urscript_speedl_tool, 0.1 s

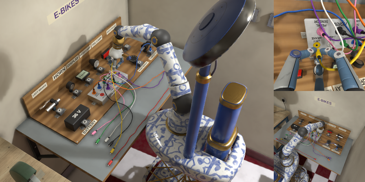R -157 1292 1448, -19 98 -11, -86 -22 -45, 8, tips 0 -16 146, 8 5 145, -9 5 145. Base. Camera 1387, -1 72 69, 100 1 0

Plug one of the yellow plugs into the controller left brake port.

speedl(in_tool([0.004, -0.006, 0.036, 0.10, 0.01, 0.00]), a=5)
rq_move(255)
set_thumb([0.000, 0.000, 0.000])
set_index([0.000, 0.000, 0.000])
set_middle([0.000, 0.000, 0.000])
set_base([0.000, 0.000, 0.00])
